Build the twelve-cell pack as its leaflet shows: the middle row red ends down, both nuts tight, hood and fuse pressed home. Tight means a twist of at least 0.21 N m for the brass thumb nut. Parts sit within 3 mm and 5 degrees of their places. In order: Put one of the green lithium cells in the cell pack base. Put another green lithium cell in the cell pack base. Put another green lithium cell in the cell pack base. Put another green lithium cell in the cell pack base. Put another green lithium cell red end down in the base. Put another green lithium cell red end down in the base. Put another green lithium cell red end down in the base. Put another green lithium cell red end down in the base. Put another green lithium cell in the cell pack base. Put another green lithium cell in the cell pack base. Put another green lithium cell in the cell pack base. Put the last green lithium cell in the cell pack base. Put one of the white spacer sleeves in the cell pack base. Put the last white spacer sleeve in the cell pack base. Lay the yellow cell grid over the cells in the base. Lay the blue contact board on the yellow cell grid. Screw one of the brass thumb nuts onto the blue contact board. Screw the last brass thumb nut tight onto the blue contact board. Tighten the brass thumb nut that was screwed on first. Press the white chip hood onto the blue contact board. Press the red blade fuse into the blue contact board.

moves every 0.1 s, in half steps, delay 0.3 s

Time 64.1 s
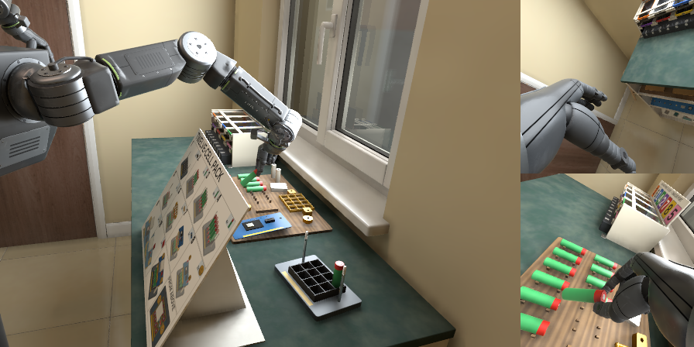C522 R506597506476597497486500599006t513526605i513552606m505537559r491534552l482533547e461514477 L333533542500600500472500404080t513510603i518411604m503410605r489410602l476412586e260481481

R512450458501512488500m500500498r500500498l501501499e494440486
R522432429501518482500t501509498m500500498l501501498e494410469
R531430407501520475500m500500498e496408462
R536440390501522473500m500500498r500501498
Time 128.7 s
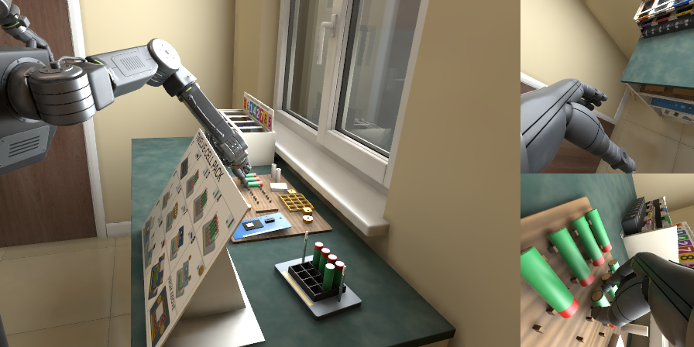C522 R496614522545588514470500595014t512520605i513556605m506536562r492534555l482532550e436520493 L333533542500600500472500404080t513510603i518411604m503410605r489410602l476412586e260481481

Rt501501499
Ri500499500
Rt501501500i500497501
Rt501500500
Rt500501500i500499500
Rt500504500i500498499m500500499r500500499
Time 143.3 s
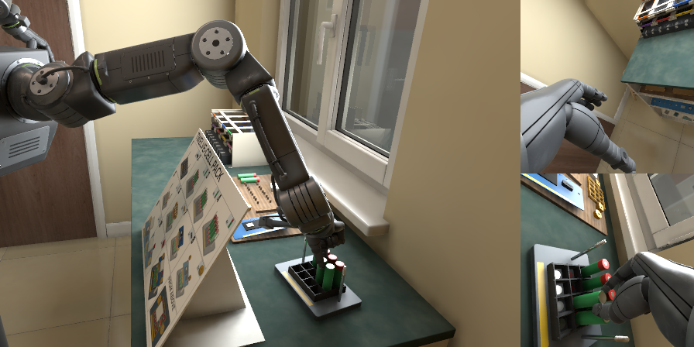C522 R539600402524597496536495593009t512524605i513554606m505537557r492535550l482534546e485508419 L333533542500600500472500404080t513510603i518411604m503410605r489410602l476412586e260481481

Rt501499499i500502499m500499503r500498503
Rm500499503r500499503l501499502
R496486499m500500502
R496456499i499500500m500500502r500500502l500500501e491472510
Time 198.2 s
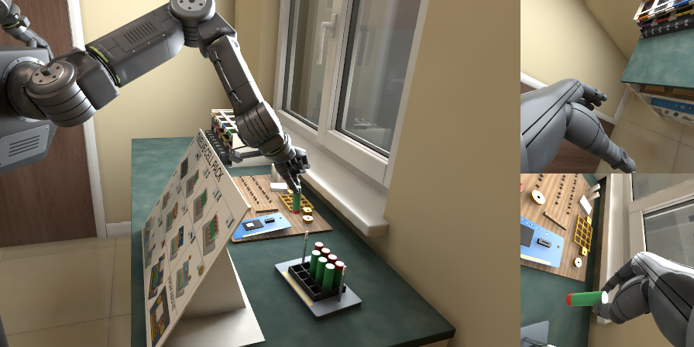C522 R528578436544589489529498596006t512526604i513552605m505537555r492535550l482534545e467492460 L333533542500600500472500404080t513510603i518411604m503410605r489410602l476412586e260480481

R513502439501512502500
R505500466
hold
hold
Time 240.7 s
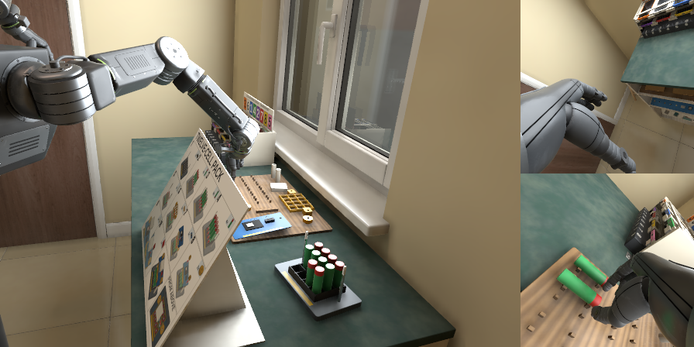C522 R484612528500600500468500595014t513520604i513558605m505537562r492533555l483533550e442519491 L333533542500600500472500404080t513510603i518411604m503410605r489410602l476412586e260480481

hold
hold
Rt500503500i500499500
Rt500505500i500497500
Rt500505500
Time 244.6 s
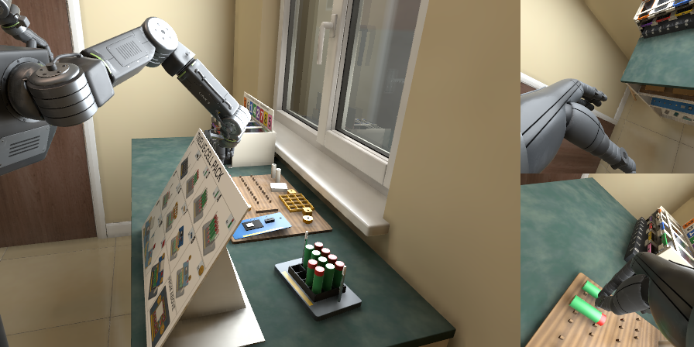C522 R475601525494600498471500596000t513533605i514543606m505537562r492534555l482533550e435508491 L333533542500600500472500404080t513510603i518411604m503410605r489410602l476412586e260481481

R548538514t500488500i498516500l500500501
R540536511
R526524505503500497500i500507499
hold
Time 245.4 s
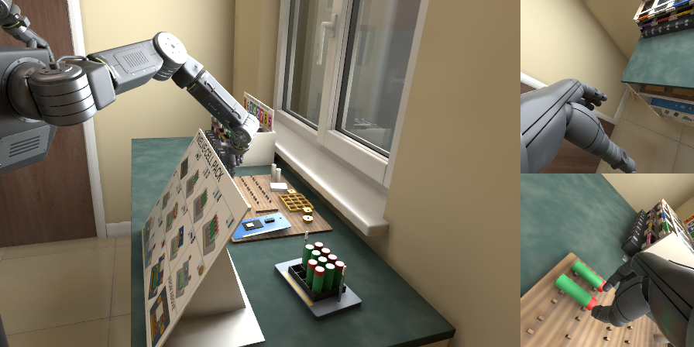C522 R484608528500600500468500595014t512521605i513558605m505537562r492534556l482533550e441516491 L333533542500600500472500404080t513510603i518411604m503410605r489410602l476412586e260481481

R500514500
R498526499
R499536498
R499534498
R499524498
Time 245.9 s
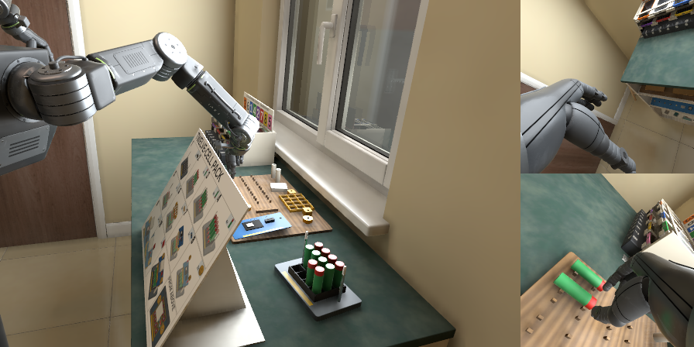C522 R484609528500600500469500595015t512520605i513558605m505537562r492534556l482533550e441516491 L333533542500600500472500404080t513510603i518411604m503410605r489410602l476412586e260481481

hold
R499506498
hold
hold
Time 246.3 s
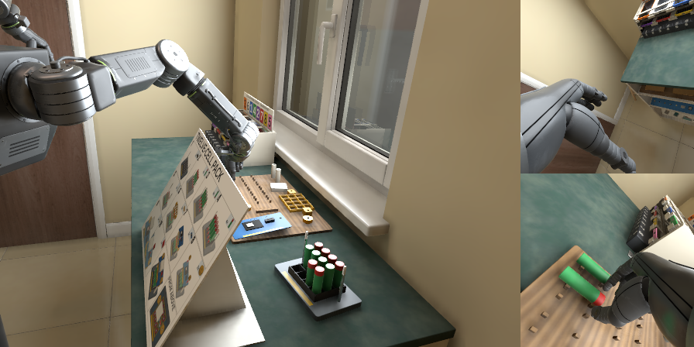C522 R484614528500600500469500595014t512520605i513558605m505537562r492534556l482533550e442520491 L333533542500600500472500404080t513510603i518411604m503410605r489410602l476412586e260481481

Ri499502501
Rt501504500i500500501
Rt501506500i500497501
Rt500501500i500496500
Ri500494500
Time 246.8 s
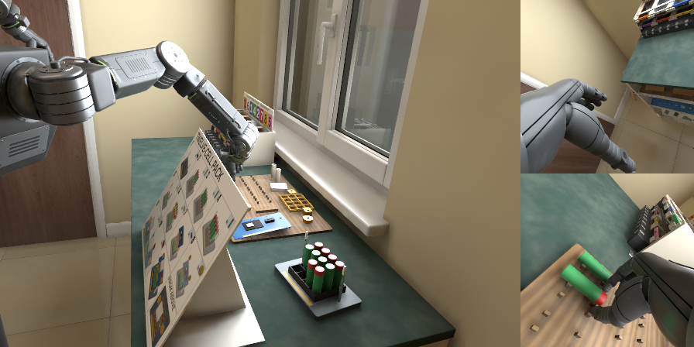C522 R484615527500600500469500595014t512520605i513556605m505537562r492534556l482533550e442521491 L333533542500600500472500404080t513510603i518411604m503410605r489410602l476412586e260481481

Rt501505499i500496499l500500499
Rt501507499m500500499r500500498l500500498
Rm500500498
Rt502505499m500500497r500500498l501501498
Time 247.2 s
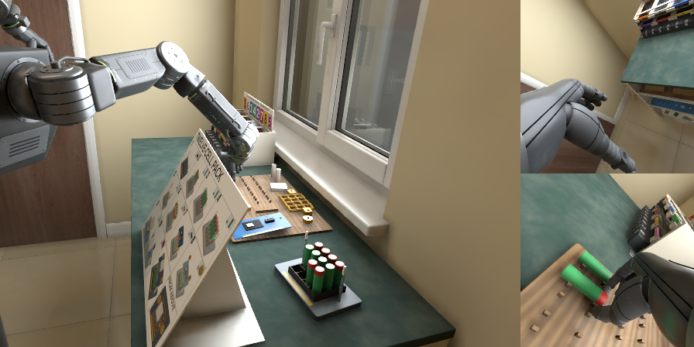C522 R484615528500600500469500595012t512521605i513554606m505537562r492534556l482533550e442521491 L333533542500600500472500404080t513510603i518411604m503410605r489410602l476412586e260481481

Rr499501498
hold
hold
R498496499
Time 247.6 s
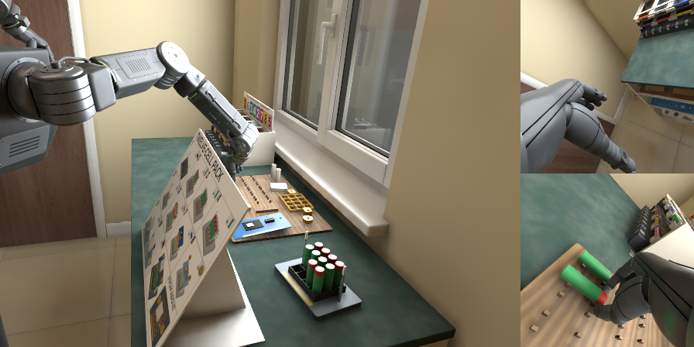C522 R484615528500600500469500595009t511524605i513553605m506537560r492534554l482533548e442521491 L333533542500600500472500404080t513510603i518411604m503410605r489410602l476412586e260481481

hold
R498494499
R496492499i501496499
R495486496e501486498
R493480496
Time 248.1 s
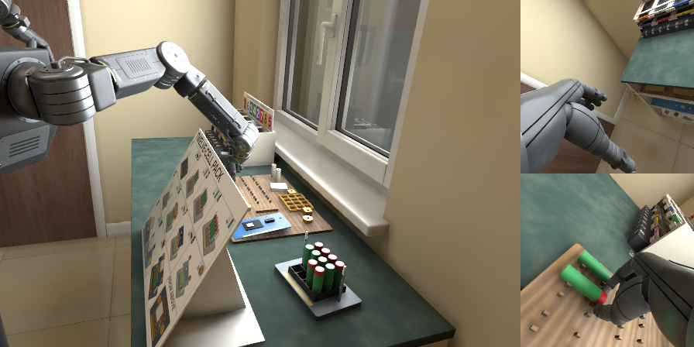C522 R484615528500600500469500595009t511524604i513553605m506537559r491535552l482534547e442521491 L333533542500600500472500404080t513510603i518411604m503410605r489410602l476412586e260481481

R489474495
R487468494
R483466493
R480464490
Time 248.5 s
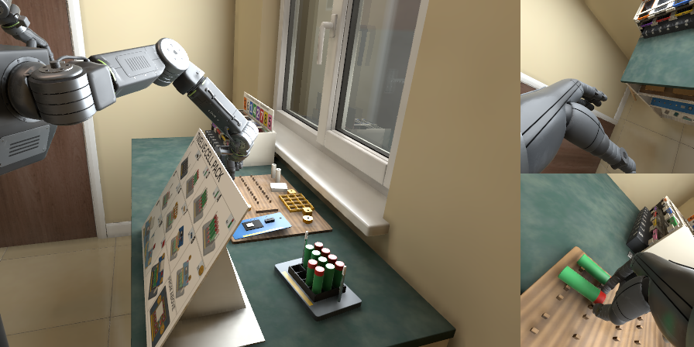C522 R483613527500600500469500595008t512524604i513552605m506537559r491535552l482534547e442519491 L333533542500600500472500404080t513510603i518411604m503410605r489410602l476412586e260480481

R476466489
R472468488
R468472487t499503499
R468476489499500502500e487466494
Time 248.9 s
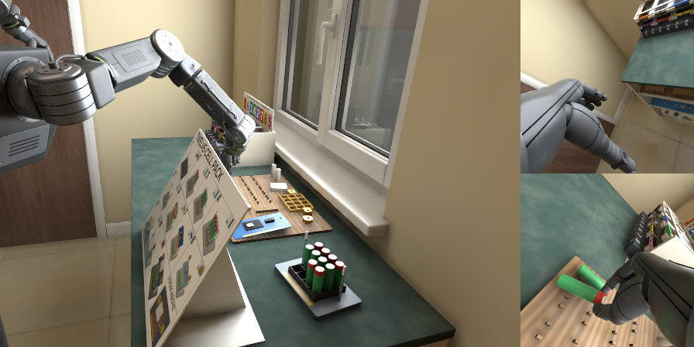C522 R481607527500600500469500595007t513524604i513552605m506537559r491535552l482534547e439514491 L333533542500600500472500404080t513510603i518411604m503410605r489410602l476412586e260480481

R477478492497504510500e501470490
R489476495495508519500
R499472498492514529500
R505470497491518533500
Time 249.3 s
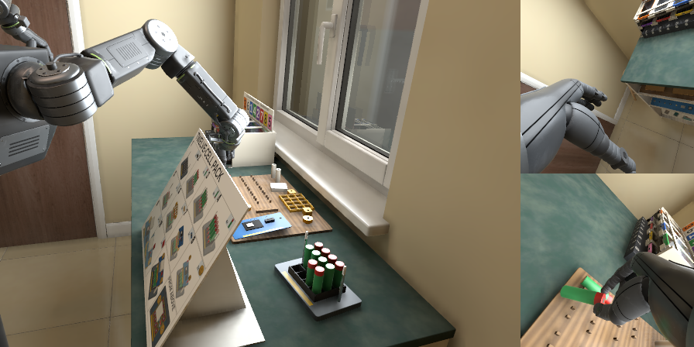C522 R476604525500600500469500595007t512525604i513552605m506537559r491535552l482534547e435509491 L332533542500600500472500404080t513510603i518411604m503410605r489410602l476412586e260480481

R504472499491518533500
R505476497492516529500t501502500
R502484499t501501500
Rt501502501i500498501m500500503r500499503l500499503
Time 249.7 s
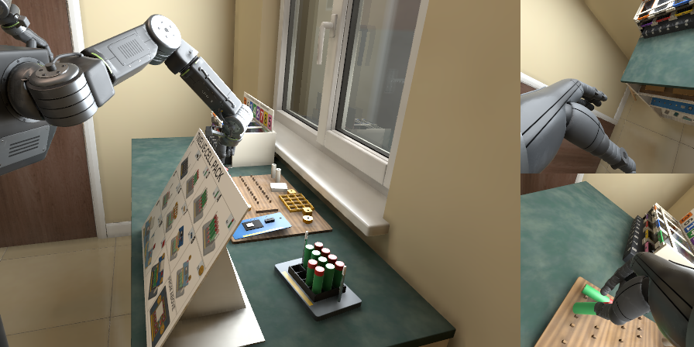C522 R475599525485599497476500597004t512527604i514550605m506537559r491535552l482534547e438506489 L333533542500600500472500404080t513510603i518411604m503410605r489410602l476412586e260481481

hold
Rt500503501i500497501
Rt500504500i500495500
Rt500505500i500494499
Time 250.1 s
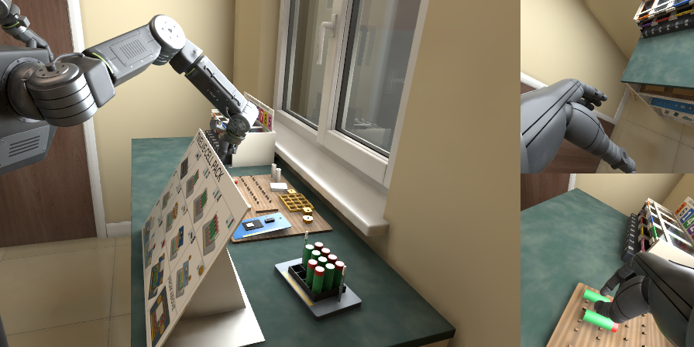C522 R475597525475597495481500598002t512528604i514549605m506537560r491534553l482533548e440506488 L333533542500600500472500404080t513510603i518411604m503410605r489410602l476412586e260481481

Rt500505500
Rt500505500
R501500498t500501499
R506506500502496492500t500497499i500502500
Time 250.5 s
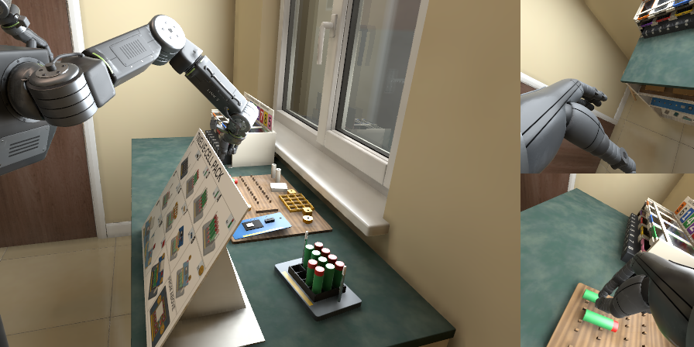C522 R475597525475597495482501598000t513533605i514544605m506537562r491534555l482533550e440506488 L333533542500600500472500404080t513510603i518411604m503410605r489410602l476412586e260481481

R515514504504492485500t500491500i499509501
R523522507507488477500t500488500i499513500
R531528509508484471500t500490500i499512500
R537534510509482469500
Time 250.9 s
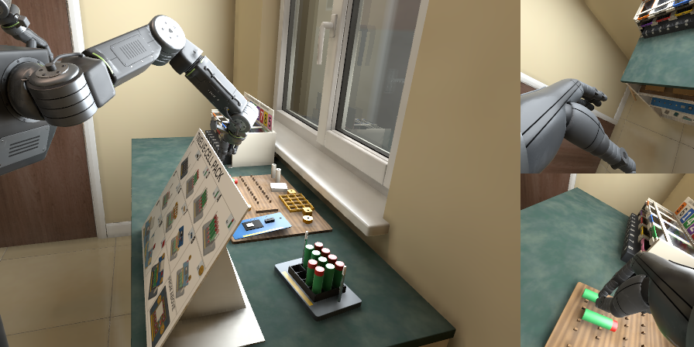C522 R476597525477597495481500598000t512532604i514545605m506537562r491534555l482533550e440506488 L333533542500600500472500404080t513510603i518411604m503410605r489410602l476412586e260481481

R540540511509482469500
R542542512507488477500
R538538511
R527526508
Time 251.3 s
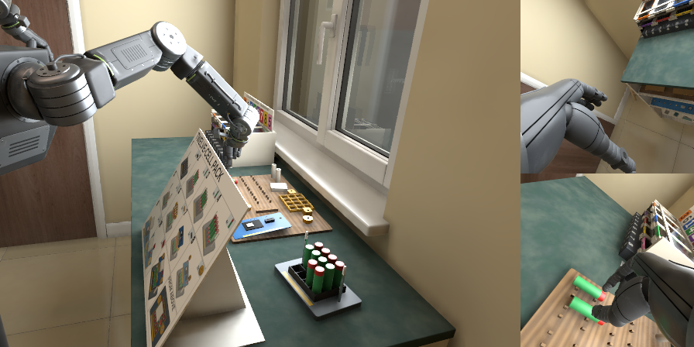C522 R481602527492600498472500596014t512521604i513558606m506537562r491534555l482533550e441510489 L332533542500600500472500404080t513510603i518411604m503410605r489410602l476412586e260481481

R516514502
hold
hold
hold
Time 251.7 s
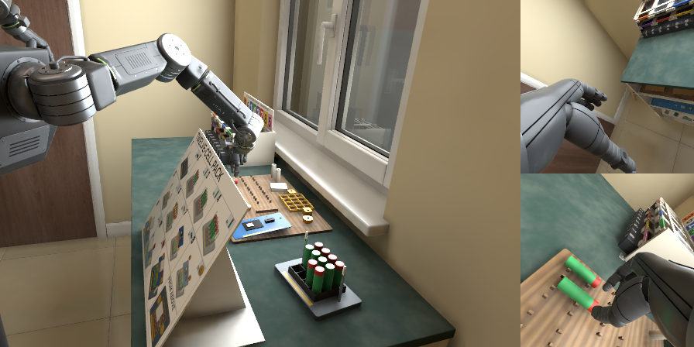C522 R487608529499600499468500595014t513521604i513558606m506537562r491534555l482533550e444516490 L333533542500600500472500404080t513510603i518411604m503410605r489410602l476412586e260481481

hold
R499512498
R499526498501502498500
R499536498e511524499
R501534498
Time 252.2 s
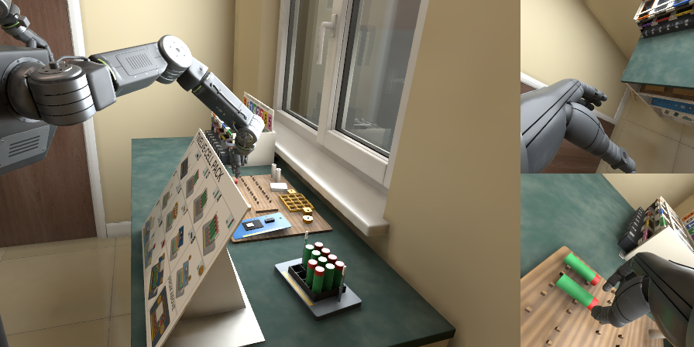C522 R488608529500600500468500595014t513521604i513558606m506537562r491534555l482533550e444517490 L332533542500600500472500404080t513510603i518411604m503410605r489410602l476412586e260481481

R501524498
hold
hold
hold
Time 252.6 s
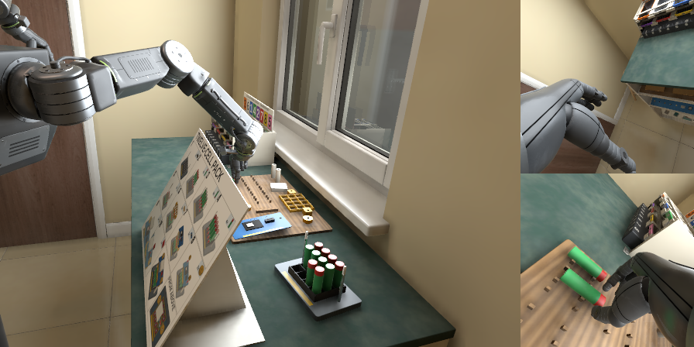C522 R488614529500600500469500595014t513521604i513558606m506537562r491534555l482533550e445520489 L333533542500600500472500404080t513510603i518411604m503410605r489410602l476412586e260481481

hold
Rt500503500i500496500
Rt500506500i500494500
Ri500494500
Rt500504500i501493500
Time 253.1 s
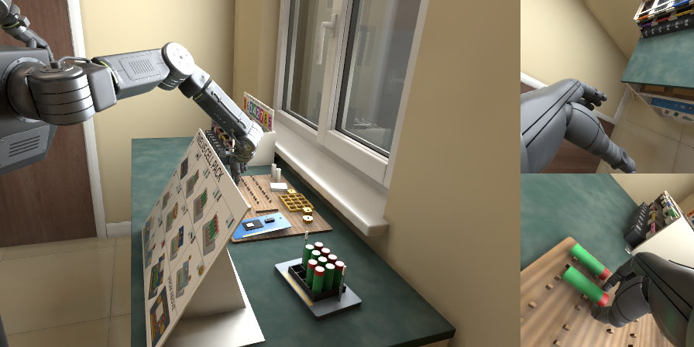C522 R488615529500600500469500595014t513521604i513558606m506537562r491534555l482533550e446522489 L333533542500600500472500404080t513510603i518411604m503410605r489410602l476412586e260481481

Rt500499500i501493500
Rt500503499i500495498l500500499
Rt500504499m500500499r500500498l500500498
Ri500498498m500500498
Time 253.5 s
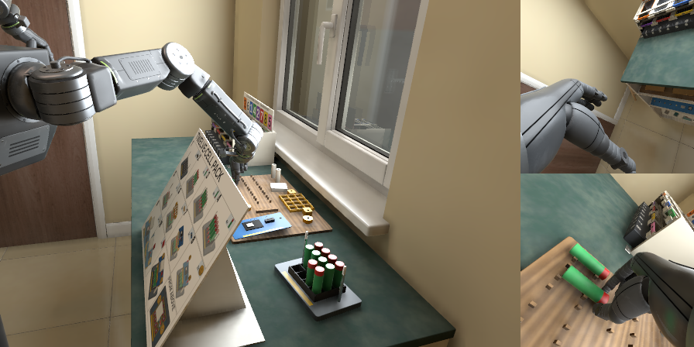C522 R488615529500600500469500595007t513524605i513552606m506537562r491534555l482533550e446522489 L333533542500600500472500404080t513510603i518411604m503410605r489410602l476412586e260481481

Rl501501498
hold
Rm500500499r500501499
hold
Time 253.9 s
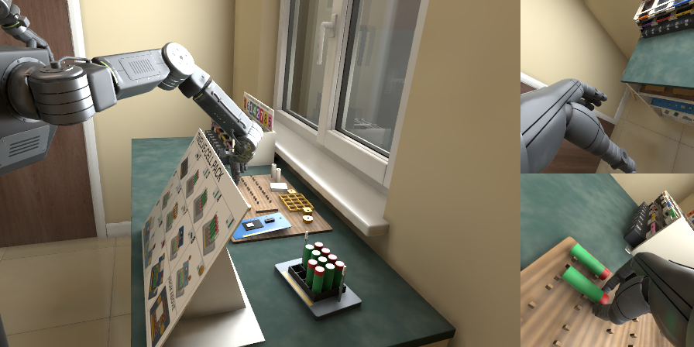C522 R488615529500600500469500595008t512524605i513551605m506537561r491533554l482533548e446522489 L333533542500600500472500404080t513510603i518411604m503410605r489410602l476412586e260481481

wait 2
R499496498
R499494498
R499492498
R497488497
R495482496
R491474495
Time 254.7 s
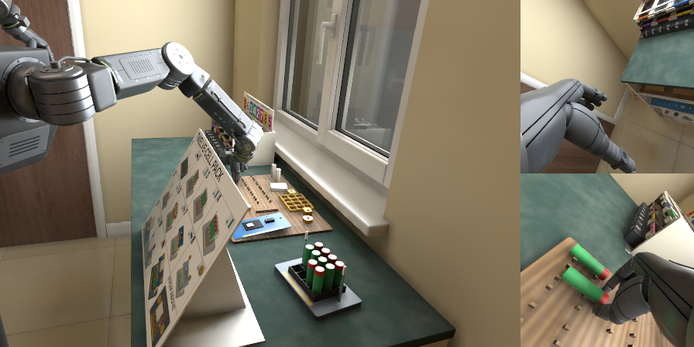C522 R488614529500600500469500595008t512524605i513552605m506537560r491534553l482534547e446521489 L333533542500600500472500404080t513510603i518411604m503410605r489410602l476412586e260481481

R487468494
R483464493
R477464492
R474466490
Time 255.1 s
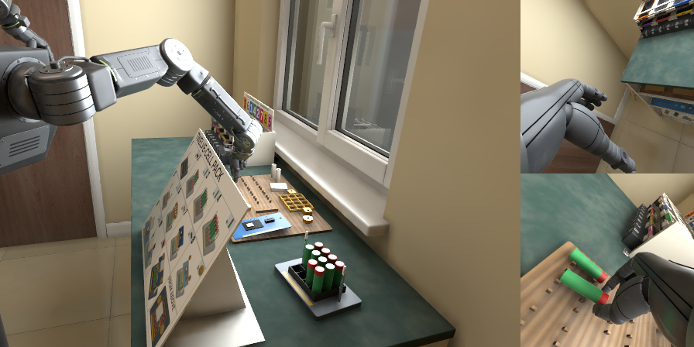C522 R487612528501600500469500595008t512524605i513552605m506537560r491534553l482534547e445519490 L333533542500600500472500404080t513510603i518411604m503410605r489410602l476412586e260481481

R472468490
R468472489
R470476489499500502500
R477476492497504510500
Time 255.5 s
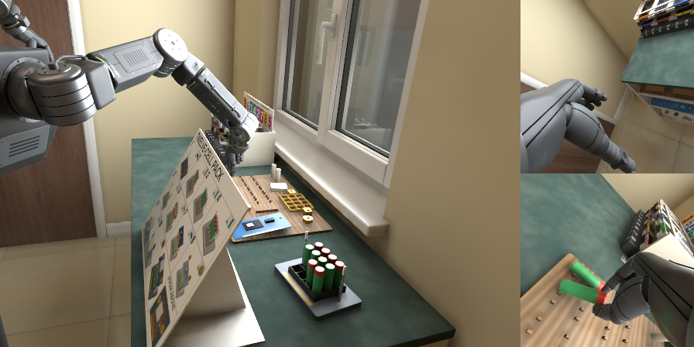C522 R483606527501600500469500595008t512524605i513552605m506537560r491534553l482534547e441514490 L333533542500600500472500404080t513510603i518411604m503410605r489410602l476412586e260481481

R489476495496510520500
R499472496494516529500t501504499i500497500m500500499e524492488
R505472497493518533500e529494485
R505472497493518533500e531498486
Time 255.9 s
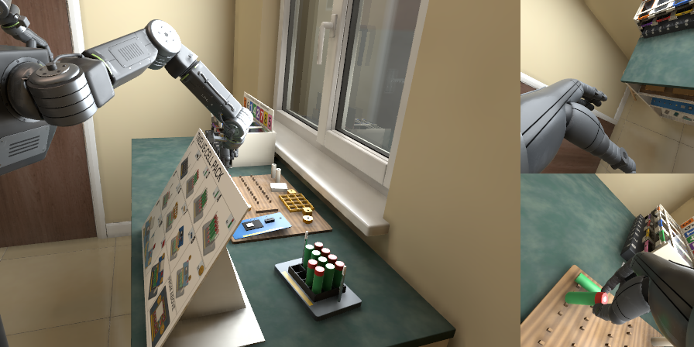C522 R479603526499600500470500595008t512524605i513552605m506537560r491534553l482534547e437509490 L332533542500600500472500404080t513510603i518411604m503410605r489410602l476412586e260481481

R504476499492514529500e524500488
R502482499495510519500
hold
hold
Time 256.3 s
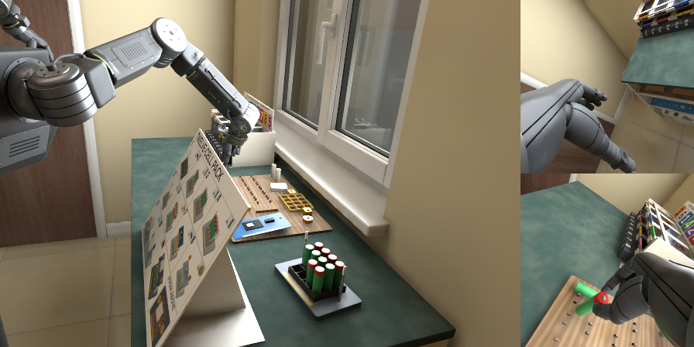C522 R479598526481598497480499598007t513525604i513552606m506537559r491534553l482534547e441508489 L333533542500600500472500404080t513510603i518411604m503410605r489410602l476412586e260481481

hold
hold
R519478485502504499500t501505499i501494498r500500499
R540458468503508497500t501507498i501493497m500500499r500500498l500500499
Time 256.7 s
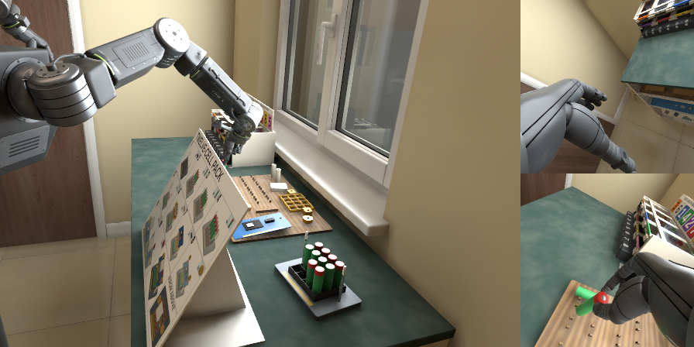C522 R479597526475597495483500599007t513525604i513552606m506537559r491534553l482534547e443508488 L333533542500600500472500404080t513510603i518411604m503410605r489410602l476412586e260481481

R563442445504510495500i501493498m500500498l500500498
R575436428502512494500t501508498m500500497r500500498e533458466
R578444408502516494500r500501498l500501498e548448447
R576454393502516494500i501492498e552448440
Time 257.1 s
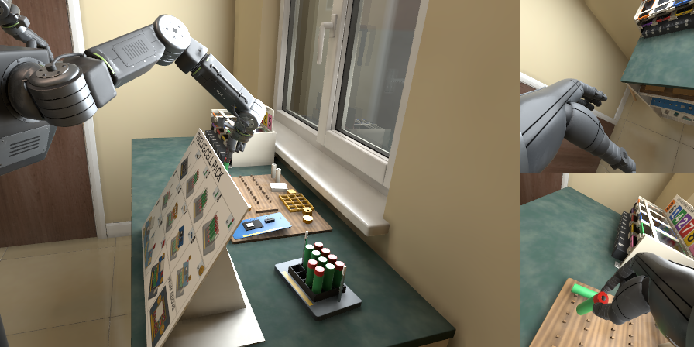C522 R482593523475597497486500599007t513525604i513551605m506537558r492534552l482534547e444506487 L333533542500600500472500404080t513510603i518411604m503410605r489410602l476412586e260481481

R571464383502516494500e550456441
R568470378502516492500e546468447
R567474375500516492500e544476448
R563476374500516492500e545478444
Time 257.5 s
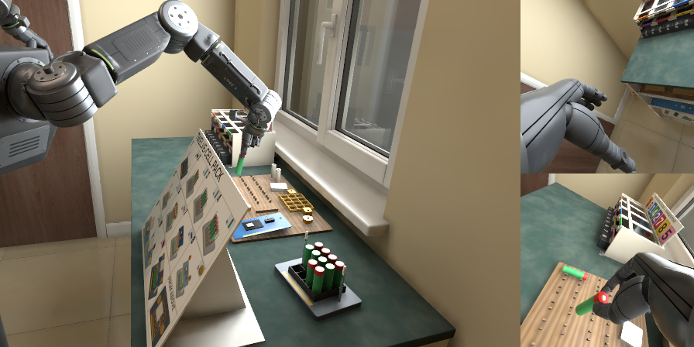C522 R493585512478598500493499600006t513525604i513552606m506537556r492535550l482535545e450498479 L333533542500600500472500404080t513510603i518411604m503410605r489410602l476412586e260481481

R559480371500514494500e550472427
R556482368500514494500e549474422
R551486365500514494500e547478422
R547486364500514494500e545478413
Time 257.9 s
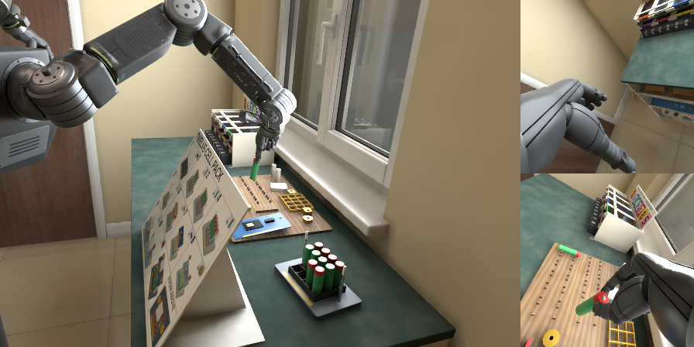C522 R506580490483599503503498600006t513525604i513552606m506537556r492535549l482535545e458493470 L333533542500600500472500404080t513510603i518411604m503410605r489410602l476412586e260481481

R541490364500514494500e542482412
R537492363500514494500e539488413
R533496362500514494500e535488406
R529498361500514494500e532494409
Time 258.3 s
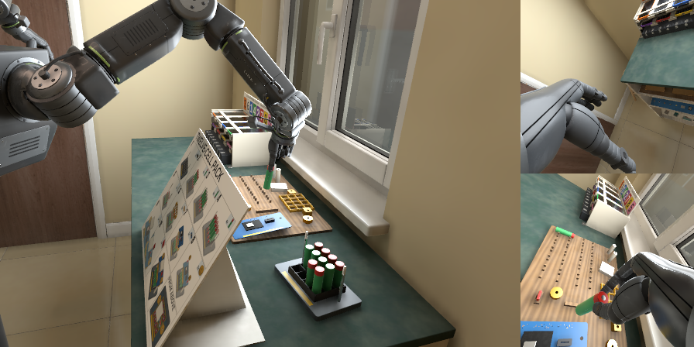C522 R515578469487599505510497599006t513525604i513551606m506537556r492535549l482535545e466489457 L333533542500600500472500404080t513510603i518411604m503410605r489410602l476412586e260481481

R527498360500514494500e530502417
R525500360500514494500e527512427
R525500360500514494500e527516429
R527500362500512494500e524516417
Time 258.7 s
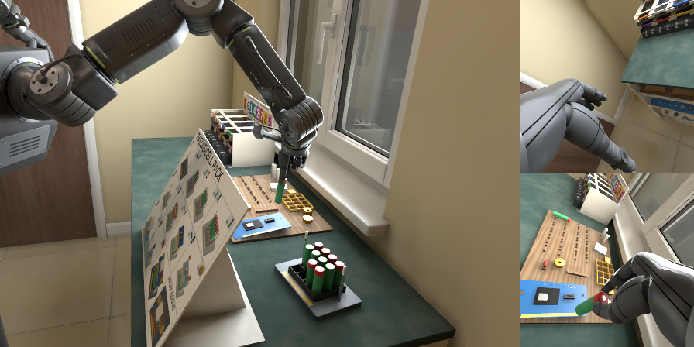C522 R521577447491599506518496598006t513525604i513551606m506537556r492535549l482535545e472486442 L333533542500600500472500404080t513510603i518411604m503410605r489410602l476412586e260481481

R529500367498514493500e522520417
R531502376498514493500e519526424
R531502392498514493500t499507498m500500499r500500499
R529502413498512493500
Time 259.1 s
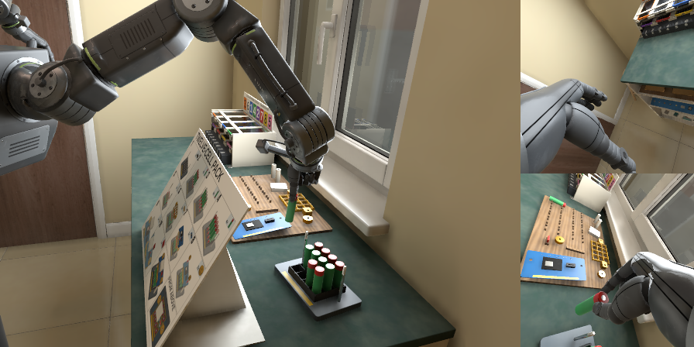C522 R526577425494600507525495597006t513525604i513551606m506537556r492535549l482535545e476488430 L333533542500600500472500404080t513510603i518411604m503410605r489410602l476412586e260481481

R520502443500508494500
R511500470
hold
hold
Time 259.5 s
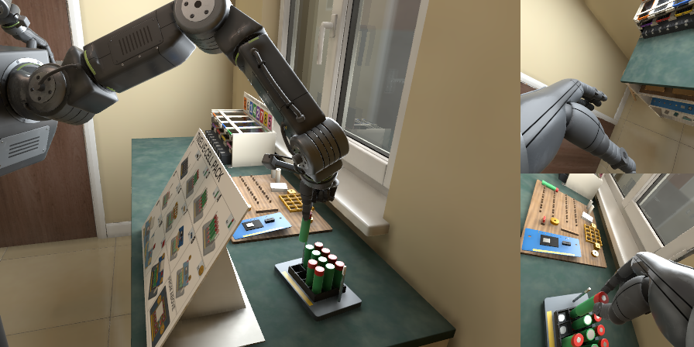C522 R531578408498600507532494595007t512525604i513551606m506537555r492535549l482535544e479493419 L333533541500600500472500404080t513510603i518411604m503410605r489410602l476412586e260481481

hold
hold
Rt502507499
R499502498
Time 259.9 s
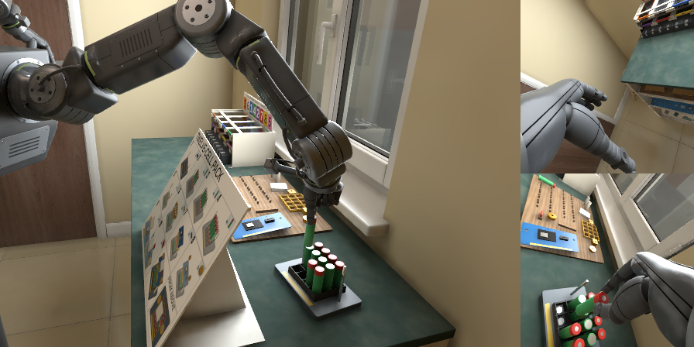C522 R532578406499600507533494594007t512525604i513551606m506537555r492535549l482535544e480494417 L333533542500600500472500404080t513510603i518411604m503410605r489410602l476412586e260481481

R496524499499502498500
R496550499499502496500
R496574499499502496500
R496584499
R497580497
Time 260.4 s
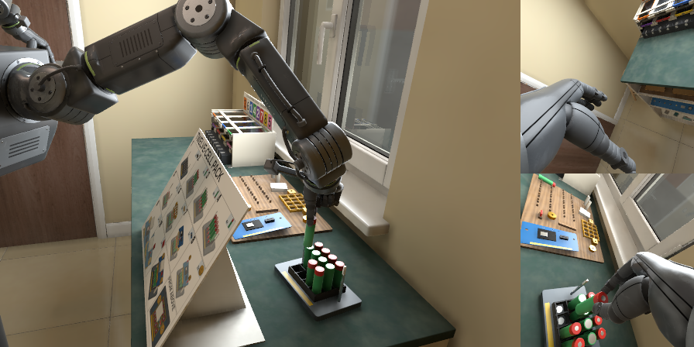C522 R532579406500600506533494594007t513525605i513551606m506537555r492535549l482535544e480495417 L333533542500600500472500404080t513510603i518411604m503410605r489410602l476412586e260481481

R496566499
R496554499
R496542499e511532497
R498528499e507522504
